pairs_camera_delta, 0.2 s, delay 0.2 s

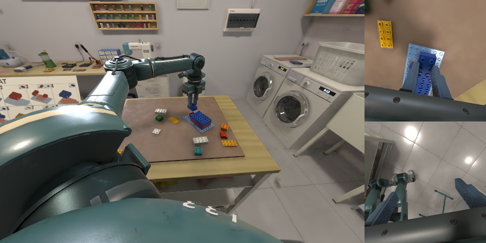R 485 293 13, 0 75 66, 71 47 -53, 110. L 56 -97 657, -1 76 65, 81 -37 45, 24. Base. Head 45 41. Camera 458, 0 -75 -66

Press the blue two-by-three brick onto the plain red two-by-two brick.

R: position x=+0 y=+0 z=+0 | L: position x=+0 y=+6 z=+5 rotation rx=-0.1 ry=+0.7 rz=-0.1 grip=-24 | base forward=+0 left=+0 turn_left=+0.0
